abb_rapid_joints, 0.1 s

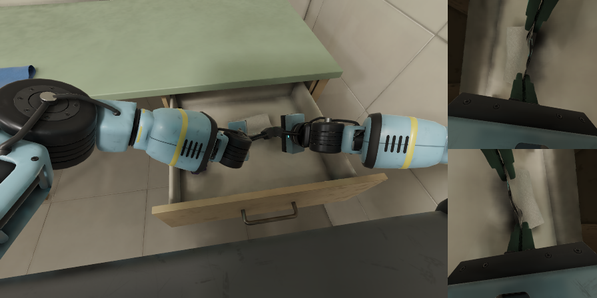R joints 102 57 -100 111 22 -37 -8, 575 -229 677, 67 29 -69, 72 0 70, 3. L joints 118 -4 -121 84 31 -53 27, 570 -124 676, 65 -30 -70, -73 -1 -68, 3. Torso joints 294. Base. Head -8 58. Camera 216 -10 1180, 52 -7 -85, -14 -99 0
T_ROB_R: MoveAbsJ [101.6,57.3,-100.0,110.9,21.6,-36.6,-8.2], vmax, fine, tool0;
T_ROB_R: g_MoveTo 3.3;
T_ROB_L: MoveAbsJ [118.4,-4.3,-121.0,84.2,31.3,-52.8,27.5], vmax, fine, tool0;
T_ROB_L: g_MoveTo 3.3;
Set_torso [294.4];
Set_base [0.0,0.0,0.0];
Set_head [-8.0,58.1];

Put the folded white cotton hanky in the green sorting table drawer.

T_ROB_R: MoveAbsJ [101.0,57.2,-100.0,110.8,21.4,-36.4,-8.0], vmax, fine, tool0;
T_ROB_L: MoveAbsJ [118.0,-4.5,-121.0,84.2,31.2,-53.0,27.6], vmax, fine, tool0;
T_ROB_L: g_MoveTo 3.4;
Set_head [-7.9,58.0];
